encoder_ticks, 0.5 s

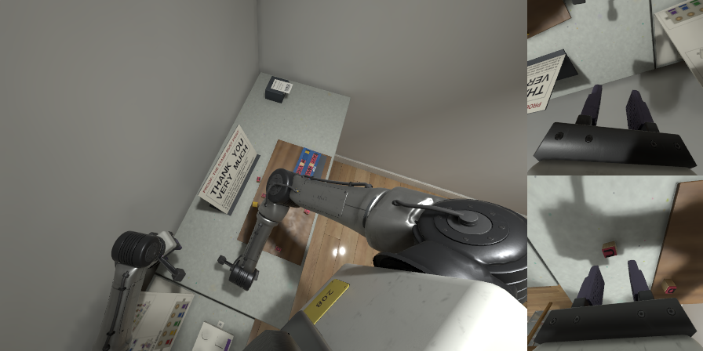R joints 45 -1 -126 85 41 -63 -101, 191 60 77, 0 -1 -100, 58 -82 0, 40. L joints 22 34 -43 115 41 -105 51, 400 190 298, 0 0 -100, 0 100 0, 40. Torso joints 722. Base. Head -40 69. Camera 203 -36 965, 28 -23 -93, -64 -77 0
2557,2032,611,3015,2515,1335,901,40,2300,2436,1556,3361,2515,855,2631,40,722,0,0,2048,1596,2829

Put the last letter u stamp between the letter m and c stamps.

2534,2025,619,2987,2498,1339,849,40,2300,2436,1556,3361,2516,855,2631,40,722,0,0,2048,1596,2829
